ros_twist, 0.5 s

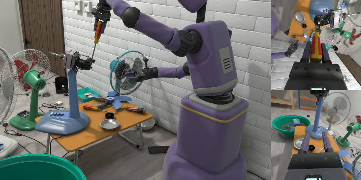R 494 111 521, 30 95 0, 91 -28 31, 36. L 504 309 806, 21 15 -97, 91 34 24, 29. Camera -560 1122 1053, 65 -66 -39, -70 -71 3

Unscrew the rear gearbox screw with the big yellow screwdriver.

right_twist: {linear: {x: 0.000, y: 0.000, z: 0.000}, angular: {x: 0.00, y: 0.00, z: 0.00}}
right_gripper: {position: 0.036}
left_twist: {linear: {x: 0.001, y: 0.001, z: 0.000}, angular: {x: -0.21, y: -0.19, z: 1.16}}
left_gripper: {position: 0.000}
